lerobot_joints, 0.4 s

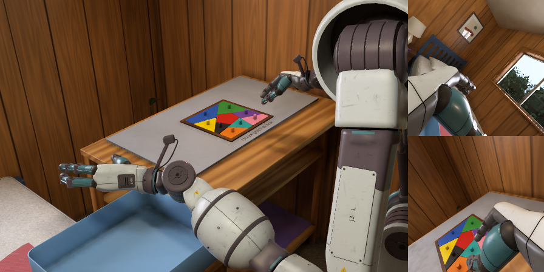R joints -17 37 6 136 0 -58 109, 500 -360 161, 66 40 -64, 48 -87 -5, 19, tips 21 31 153, 23 86 155, 9 54 93. L joints -2 25 2 122 -35 -39 133, 632 386 240, 95 -26 -18, -29 -94 -16, 119, tips 21 14 152, 30 -130 154, 6 -130 154. Torso joints 555. Base. Camera -173 1083 865, 48 -73 -48, -85 -53 -4
{"right_j1.pos": -16.7, "right_j2.pos": 36.9, "right_j3.pos": 6.0, "right_j4.pos": 136.2, "right_j5.pos": 0.1, "right_j6.pos": -58.3, "right_j7.pos": 109.0, "right_grip.pos": 16, "right_thumb_x.pos": 21.3, "right_thumb_y.pos": 30.7, "right_thumb_z.pos": 153.1, "right_index_x.pos": 22.7, "right_index_y.pos": 85.7, "right_index_z.pos": 155.0, "right_middle_x.pos": 8.5, "right_middle_y.pos": 54.2, "right_middle_z.pos": 92.6, "left_j1.pos": -1.8, "left_j2.pos": 25.0, "left_j3.pos": 1.6, "left_j4.pos": 122.1, "left_j5.pos": -35.2, "left_j6.pos": -38.6, "left_j7.pos": 133.1, "left_grip.pos": 100, "left_thumb_x.pos": 21.4, "left_thumb_y.pos": 13.5, "left_thumb_z.pos": 151.9, "left_index_x.pos": 29.9, "left_index_y.pos": -129.6, "left_index_z.pos": 153.6, "left_middle_x.pos": 5.8, "left_middle_y.pos": -130.1, "left_middle_z.pos": 154.5, "t1.pos": 554.5, "forward.pos": 0.0, "left.pos": 0.0, "turn_left.pos": 0.0}

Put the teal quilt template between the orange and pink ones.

{"right_j1.pos": -18.2, "right_j2.pos": 37.0, "right_j3.pos": 7.0, "right_j4.pos": 137.3, "right_j5.pos": 0.5, "right_j6.pos": -58.0, "right_j7.pos": 108.8, "right_grip.pos": 16, "right_thumb_x.pos": 21.3, "right_thumb_y.pos": 30.8, "right_thumb_z.pos": 153.1, "right_index_x.pos": 22.1, "right_index_y.pos": 85.7, "right_index_z.pos": 154.9, "right_middle_x.pos": 8.6, "right_middle_y.pos": 54.9, "right_middle_z.pos": 92.8, "left_j1.pos": -1.8, "left_j2.pos": 24.9, "left_j3.pos": 1.6, "left_j4.pos": 122.1, "left_j5.pos": -35.3, "left_j6.pos": -38.7, "left_j7.pos": 133.1, "left_grip.pos": 100, "left_thumb_x.pos": 21.3, "left_thumb_y.pos": 13.5, "left_thumb_z.pos": 151.9, "left_index_x.pos": 29.9, "left_index_y.pos": -129.5, "left_index_z.pos": 153.6, "left_middle_x.pos": 5.8, "left_middle_y.pos": -130.0, "left_middle_z.pos": 154.5, "t1.pos": 554.4, "forward.pos": -0.1, "left.pos": 0.0, "turn_left.pos": 0.0}
